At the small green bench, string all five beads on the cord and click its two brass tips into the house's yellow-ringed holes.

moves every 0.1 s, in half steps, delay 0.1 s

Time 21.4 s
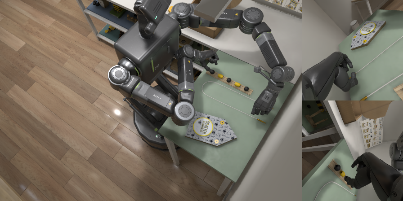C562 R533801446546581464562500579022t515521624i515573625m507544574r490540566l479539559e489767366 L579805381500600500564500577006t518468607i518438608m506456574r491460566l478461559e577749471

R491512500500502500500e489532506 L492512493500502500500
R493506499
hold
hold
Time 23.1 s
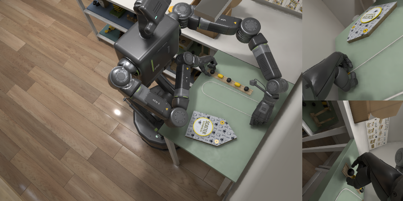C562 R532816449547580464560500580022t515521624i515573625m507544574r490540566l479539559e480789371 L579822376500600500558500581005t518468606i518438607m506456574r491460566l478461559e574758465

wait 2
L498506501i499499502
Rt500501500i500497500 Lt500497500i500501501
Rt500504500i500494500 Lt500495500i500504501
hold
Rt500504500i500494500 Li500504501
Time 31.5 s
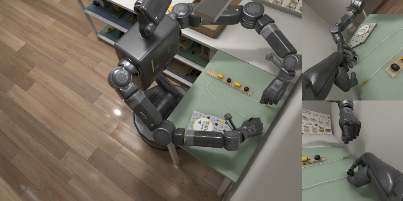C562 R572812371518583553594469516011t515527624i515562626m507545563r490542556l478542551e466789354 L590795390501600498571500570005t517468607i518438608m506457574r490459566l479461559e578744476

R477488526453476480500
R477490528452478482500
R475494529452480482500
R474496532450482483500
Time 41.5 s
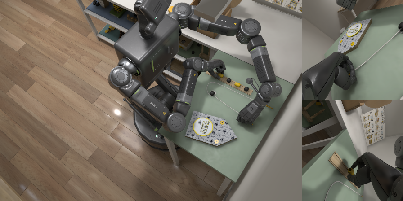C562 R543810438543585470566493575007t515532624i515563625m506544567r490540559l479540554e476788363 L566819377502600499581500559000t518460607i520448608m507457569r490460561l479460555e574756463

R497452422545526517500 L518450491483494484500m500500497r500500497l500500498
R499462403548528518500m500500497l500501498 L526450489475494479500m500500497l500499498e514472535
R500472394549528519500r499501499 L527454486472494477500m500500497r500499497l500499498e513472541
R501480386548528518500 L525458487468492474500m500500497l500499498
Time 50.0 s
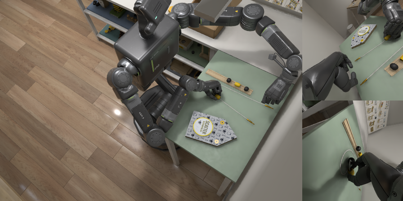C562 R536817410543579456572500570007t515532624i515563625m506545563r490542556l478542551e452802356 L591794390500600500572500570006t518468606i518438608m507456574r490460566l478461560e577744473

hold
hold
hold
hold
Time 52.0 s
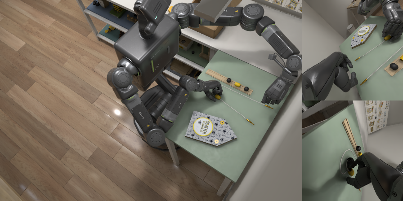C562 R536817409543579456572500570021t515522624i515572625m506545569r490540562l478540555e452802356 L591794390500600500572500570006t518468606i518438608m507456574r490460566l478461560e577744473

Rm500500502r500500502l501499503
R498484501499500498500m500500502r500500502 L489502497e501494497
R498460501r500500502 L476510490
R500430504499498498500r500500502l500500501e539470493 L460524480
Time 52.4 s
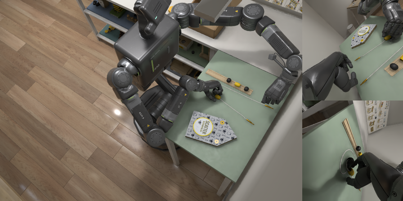C562 R536817409543579456572500570022t515522624i515572626m506545571r490540564l479539558e452801356 L591794390500600500572500570006t518468606i518438608m507456574r490460566l478461560e577744473

R507408512500496500500m500499501e556456495 L445536473
R525418539500492500500 L435546467500502500500
R550448573500486500500m500499501 L431552464
R566484594497484499500m500500501 L442550472
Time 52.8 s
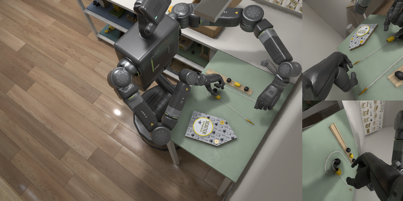C562 R538802412545578457570499572021t515521624i515572626m506544573r490540566l479539559e462795356 L582801385500600500572500570006t518468606i518438608m507456574r490460566l478461560e577746471

R571500600499484498500e580470557 L457546480
R556518579499488498500e560462532 L476530488
R533536550499492498500e533466507
R514536522e512482496 L495500498
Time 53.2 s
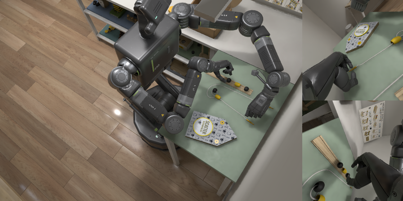C562 R552802431549578461562501579021t515521624i515572626m507544574r490540566l479539559e478788366 L573810380500600500572500569006t518468606i518438608m507456574r490460566l478461560e576751468

R504520507501498497500
hold
R497500499
hold
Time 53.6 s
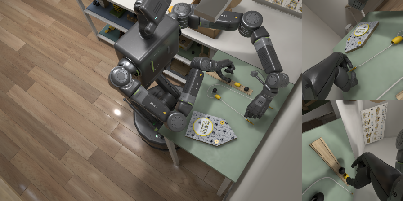C562 R553806433550577461561500579021t515521624i515572626m507544574r490540566l479539559e479787366 L573810380500600500572500569006t518468606i518438608m507456574r490460566l478461560e576751468

hold
hold
hold
hold
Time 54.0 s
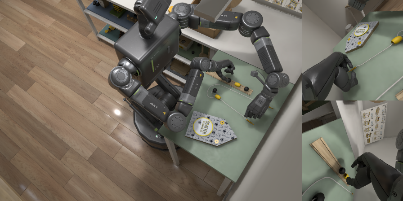C562 R553807433550577462561500579021t515521624i515572626m507544574r490540566l479539559e478787366 L573810380500600500572500569006t518468606i518438608m507456574r490460566l478461560e576751469

hold
hold
hold
hold
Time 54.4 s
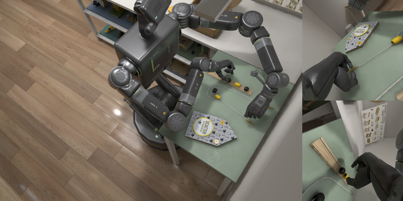C562 R553807433550577462561500579021t515521624i515572626m507544574r490540566l479539559e478787366 L573810380500600500572500569006t518468606i518438608m507456574r490460566l478461560e576751469

hold
hold
hold
hold
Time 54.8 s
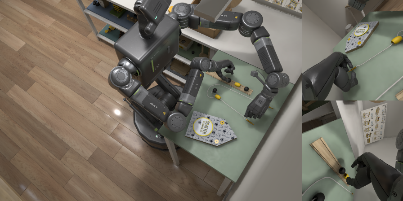C562 R553807433550577462561500579021t515521624i515572626m507544574r490540566l479539559e478787366 L573810380500600500572500569006t518468606i518438608m507456574r490460566l478461560e576751469

hold
hold
hold
hold
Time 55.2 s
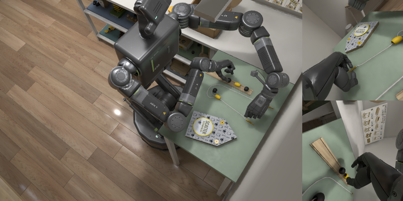C562 R553807433550577462561500579021t515521624i515572626m507544574r490540566l479539559e478787366 L573810380500600500572500569006t518468606i518438608m507456574r490460566l478461560e576751469

hold
hold
hold
hold
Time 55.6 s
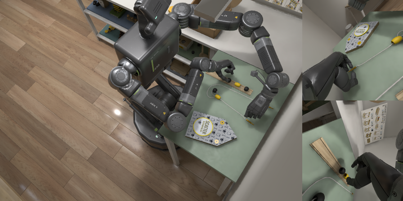C562 R553807433550577462561500579021t515521624i515572626m507544574r490540566l479539559e478787366 L573810380500600500572500569006t518468606i518438608m507456574r490460566l478461560e576751469

hold
hold
hold
hold
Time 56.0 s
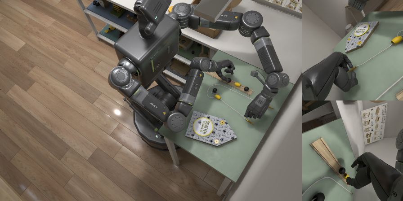C562 R553807433550577462561500579021t515521624i515572626m507544574r490540566l479539559e478787366 L573810380500600500572500569006t518468606i518438608m507456574r490460566l478461560e576751469

hold
hold
hold
hold
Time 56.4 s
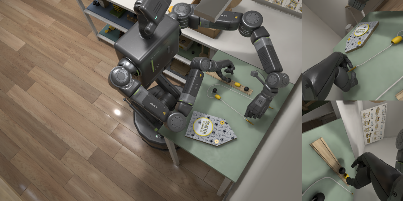C562 R553807433550577462561500579021t515521624i515572626m507544574r490540566l479539559e478787366 L573810380500600500572500569006t518468606i518438608m507456574r490460566l478461560e576751469

hold
hold
hold
hold
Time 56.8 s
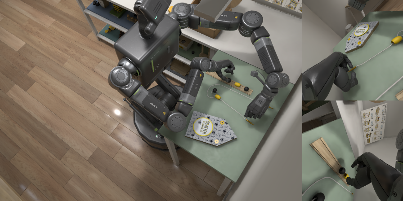C562 R553807433550577462561500579021t515521624i515572626m507544574r490540566l479539559e478787366 L573810380500600500572500569006t518468606i518438608m507456574r490460566l478461560e576751469

hold
hold
hold
hold
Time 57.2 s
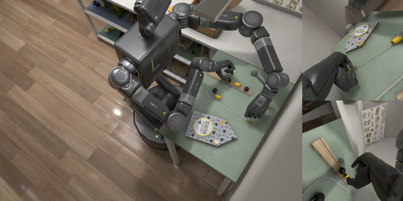C562 R553807433550577462561500579021t515521624i515572626m507544574r490540566l479539559e478787366 L573810380500600500572500569006t518468606i518438608m507456574r490460566l478461560e576751469

R497510499e502490492 L488506495502506499500
R497524499501498502500e501482486 L479516491502514499500
R496536497e498490488 L471528488502520499500
R497536499 L469534485499520498500
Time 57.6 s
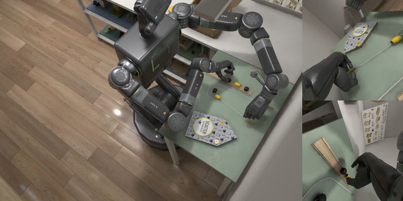C562 R553810433550578462560500580021t515521624i515572626m507544574r490540566l479539559e478785364 L571813379500600501576500565006t518468606i518438608m507456574r490460566l478461560e575752465

R498530501 L470538486499520498500
R498522501 L476538490500516500500
L484534495500510500500
R497504499 L492526498
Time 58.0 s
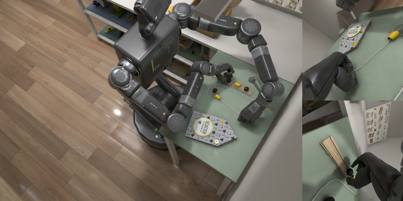C562 R553816433550578462560500580021t515521624i515572626m507544574r490540566l479539559e477787364 L566820377500600501583500555006t518468606i518438608m507456574r490460566l478461560e572757460

L495512498500502500500
hold
Li500500501
R497498499 L498502501
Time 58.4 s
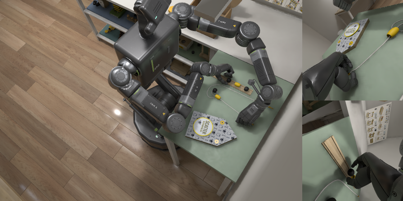C562 R553816433550578462560500580021t515521624i515572626m507544574r490540566l479539559e477787364 L565822376500600500584500554005t518468606i518439607m507456574r490460566l478461560e572758460

hold
Rt500505500i500495500 Lt500495500i500504501
hold
Ri500495500
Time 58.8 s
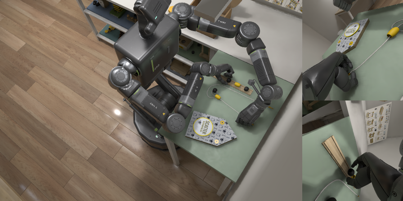C562 R553816433550578462560500580020t515522624i515572626m507544574r490540566l479539559e477787364 L565822376500600500584500554004t518467606i518439607m507456574r490460566l478461560e572758460

Rt500504500i500494500 Li501505500
Rt500504500
Ri500494500 Lt500499500i501504500
Rt500501500i500497499 Lt500498500i500504500
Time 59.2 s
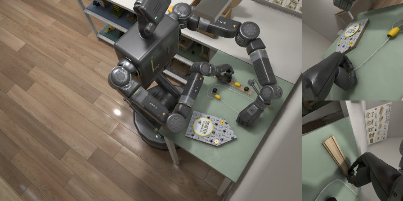C562 R553816433550578462560500580012t515528624i515565626m507544574r490540566l479539559e477787364 L565822376500600500584500554000t518463606i519445607m507456574r490460566l478461560e572758460

Rt501505499i501493498m500500499r500500498l500501499
Rt501509498i501491497m500500497r500500497l501500497 Lt500497500i500503500
Ri501492498 Lt500496500i501503500
Rt501510498i501491498m500500497r500500497l501501497
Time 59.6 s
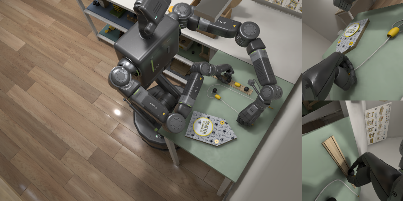C562 R553816433550578462560500580011t515528625i515563625m507544573r490540564l479539558e477787364 L565822376500600500584500554000t518461606i519448607m507456574r490460566l478461560e572758460

Rm500500497r500500497l501501497 Lt500496500i501504500
Rm500500497 Lt500498498i500502499
Rm500500497r500500497l500500498 Lt500495497i500504497m500500497r500500497l501500498
R496490497504502503500 L501498502i500505497
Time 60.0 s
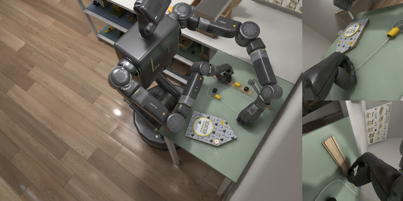C562 R553816433550578462560500580010t515528625i515563626m507544569r490540561l479540554e477787364 L565822376500600500584500554000t518460607i520448608m507456574r490460566l478461560e572758460

R494476494509506504500m500500497r500501497l500500498 L502488499499500498500t500494497m500500497r500500497l501499497e503486501
R490460485519512506500 L505474497498498496500m500500497r500500497
R484450474527516508500m500500497r500501498l500501498 L507458496494498494500m500500497l501500498
R478450458536520513500 L512452493488496490500m500500497r500500497l500500498
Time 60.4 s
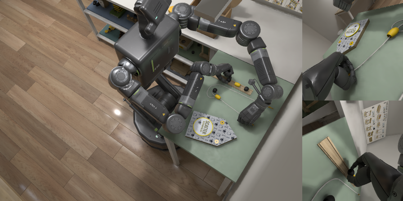C562 R552811431546583467564495577010t515528625i515563626m507544566r490541558l479540552e476787362 L566820376501600500584499555000t518461607i519448608m507456570r490460562l479460556e573755460

R474454442541524514500m500501498r500501499 L518450491481494485500m500500497l500500498
R471462427545526517500 L522454491476490481500m500500497r500499497l500500498
R469470419545526517500 L523454488470490477500m500500497l500499498
R468478410545526517500m500500499r499501499l500501500 L521458489466488475500m500500497r500499498l500499498
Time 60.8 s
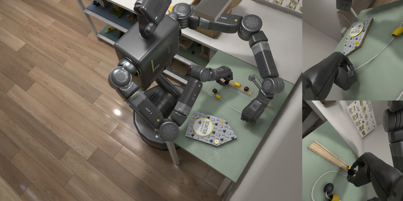C562 R547804422535592482575484565011t515528625i515563626m507545563r490542557l478541551e469788355 L570812374510599489582498558000t518461607i519448608m507456566r490460559l479460554e575752465

R468486406545526517500 L519458490465488473500r500499498l500499498e512476552
R473490401545528517500 L516460492468488474500m500499498
R480494398545528517500 L514462493472490477500r499499499
R489500395545526517500 L508468494476492481500r499499499l500499499
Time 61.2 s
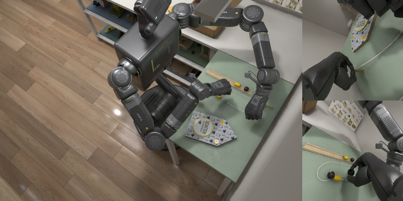C562 R541801405523597506587477544011t515528625i515563626m507545563r490542556l478542551e453791346 L575804371528591470576498565000t518461607i519448608m507456563r490458557l478459552e577747475

R500506389545526517500 L506472494478494484500
R513510384545526517500 L505478497482494487500r500499499
R525516380545526517500 L504482498487496489500
R542522383545526517500 L502488499491496491500
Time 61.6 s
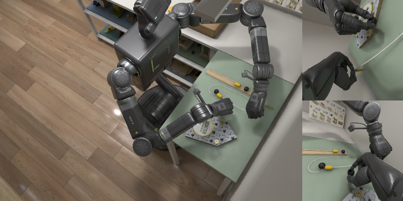C562 R541802385515593532595477521011t515528625i515563626m507545563r490542556l478542551e441791342 L577798370539582459573499568000t518461607i519448608m507455563r490457556l478458551e578745481

R556530391545526517500
R574534413545528517500
R592536442543528518500
R603536477540526515500
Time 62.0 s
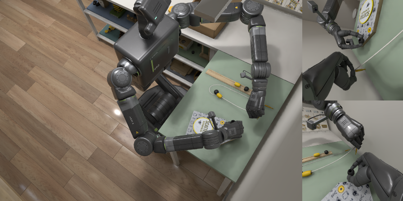C562 R553808364513579560599487495011t515528625i515563626m507545563r490542556l478542551e450791345 L578797369543579456572499570000t518461607i519448608m507455563r490457555l478458551e578745482

R601534507534522513500
R588528526525516509500
R568520530517512507500
R542512523509508504500
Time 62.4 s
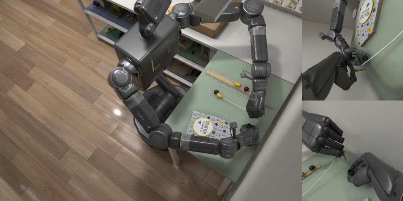C562 R572814365516565575598499481011t515528625i515563626m507545563r490542556l478542551e466789354 L578797369543579456572500570000t518461607i519448608m507455563r490457555l478458551e578745482

R518504513t500509497r500501500
hold
hold
hold
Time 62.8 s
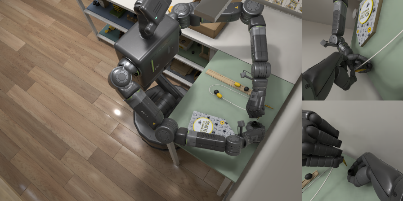C562 R576815367517563576598501478010t515528624i515563626m507545563r490543556l478542551e469788356 L578797370543579456572500570000t518461607i519448608m507455563r490457555l478458551e578745482

hold
hold
hold
R496498502502500499500 L493500495
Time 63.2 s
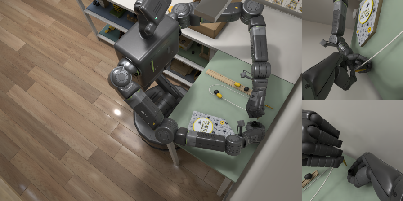C562 R576815367517563576598501478010t514528624i515563626m507545563r490543556l478542551e469788355 L578797370543579456572500570000t518461607i519448608m507455563r490457555l478458551e578745482

L489502492
L485506490
L487508489
L489512492
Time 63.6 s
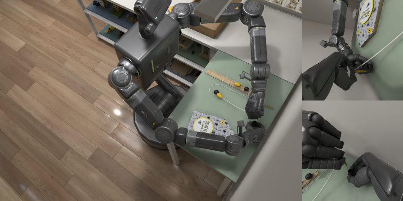C562 R576815367517562576598501478010t514528624i515563626m507545563r490543556l478542551e468789356 L577798368543579456572500570000t518461607i519448608m507455563r490457555l478458551e578745481

L494512497e499500489
L496514500
L497512499
L496520500
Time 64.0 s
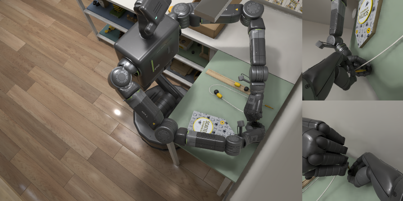C562 R576815367517562576598501478010t514528624i515563626m507545563r490543556l478542551e468788356 L576800367543579456572500570000t518461607i519448608m507455563r490457555l478458551e578745479

L497522499
L498522501
L498520501
L496518502
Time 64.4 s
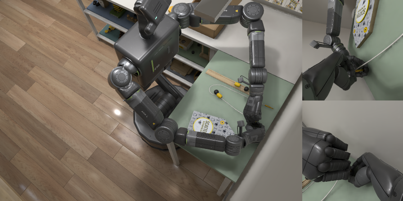C562 R576815367517562576598501478010t514528624i515563626m507545563r490543556l478542551e468788356 L576805367543579456572500570000t518461607i519448608m507455563r490457555l478458551e578747479

L497516499
L497508499
hold
hold
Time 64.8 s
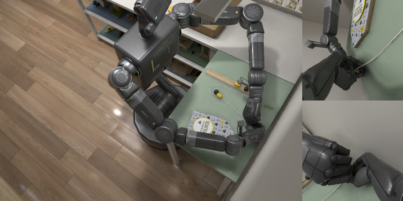C562 R576815367517562576598501478010t514528624i515563626m507545563r490543556l478542551e468788356 L576808367543579456572500570000t518461607i519448608m507455563r490457555l478458551e578749478

hold
Lt500497498i500501498m500500502r500501502l501501502
L498498501t500503499i499495500m500501504r500501504
Lt500507500i499491500m499501509r500502508l501502507
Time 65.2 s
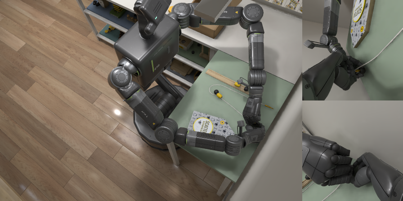C562 R576815367517562576598500478010t514528624i515563626m507545563r490543556l478542551e468788356 L576808367543579456572500570000t518461607i519448608m507455563r490457556l478458551e578749478

Lt500508500i499490500m499501506r500501505l500501504
Lt500505500i499494500
Lt500502500m500500502r500500502l500500502
Lm500500502
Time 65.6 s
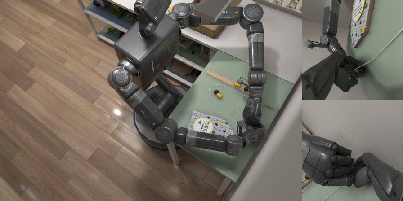C562 R576815367517562576598501478010t514528624i515563626m507545563r490543556l478542551e468788356 L576808367543579456572500570005t517468606i518438607m506456570r490459562l478460556e578749478

L499494503m500500502r500500502
L506478511505500504500m500500502r500500502
R497496499499498498500 L514460522509500509500m500500502l500501501
R496494502493494495500 L526450536518500517500
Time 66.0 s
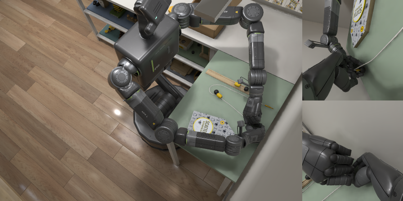C562 R576815367517562576598501478010t514528624i515563626m507545563r490543556l478542551e468788356 L576807368542579457572500570006t518468606i518438608m506457573r490459565l478460558e578749479

R496492505486490487500 L534450547527500526500
R493490508478482480500 L539454552536500533500l501500501
R490490510472476477500e494500492 L539460552538500537500e499480480
R487486514466472475500e493498490 L537466548538500538500e497480468
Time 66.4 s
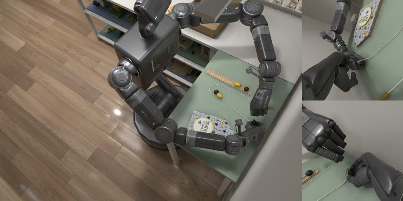C562 R575815368517567572599492485010t514528624i515563626m507545563r490543556l478542551e468789356 L582799377529591471572499570006t518468606i518438608m506457574r490459566l478461559e578746482

R484484517461472473500e490500490 L536472547538500537500
R483482520459472474500 L528478540532500531500
R482484521457472475500 L521482532526500523500
R482486521456472476500 L510490519516500514500
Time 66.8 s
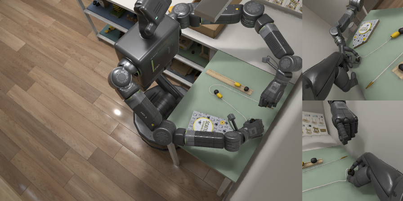C562 R573813370518582554596473510010t514528624i515563626m507545563r490543556l478542551e465789353 L589794387504600495572500569006t518468606i518438608m506457574r490459566l479461560e577742474

R481488524455474479500 L504494507
R479490525453476480500
R477492526452478482500
R477494528452478482500
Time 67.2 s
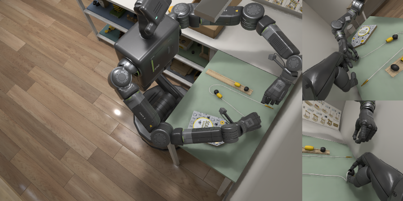C562 R570811373522592533588467533010t514528624i515563626m507545563r490543556l478542551e463789351 L590793389500600500572500569006t518468606i518438608m506457574r490459566l479461560e577742472

R475496529450480483500
R472500533449482484500
R469504535448486487500
R463508542448488487500
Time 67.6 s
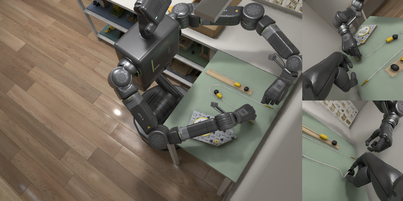C562 R565811379531595501578474557010t514528624i515563626m507545563r490543556l478542551e458789348 L590793389500600500572500569006t518468606i518438608m506457574r490459566l479461560e577742472

R456512548446490488500
R438518567446492488500
R423520581450494490500
R417518587460496492500
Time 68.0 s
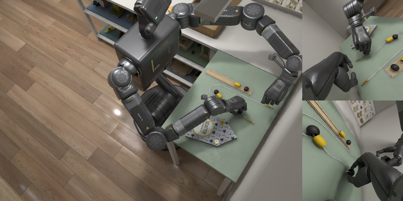C562 R558814386538589474573488567010t514528624i515563626m507545563r490543556l478542551e456791348 L590793389500600500572500569006t518468606i518438608m506457574r490459566l479461560e577742472

R423514581471498493500
R437508565484500495500
R453504548
R475500525
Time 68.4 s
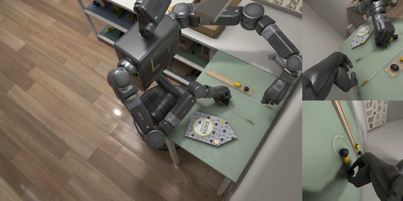C562 R544817401543579457571499570010t514528624i515563626m507545563r490543556l478542551e453798352 L590793389500600500572500569006t518468606i518438608m506457574r490459566l479461560e577742472

R488500511498500501500
hold
hold
hold
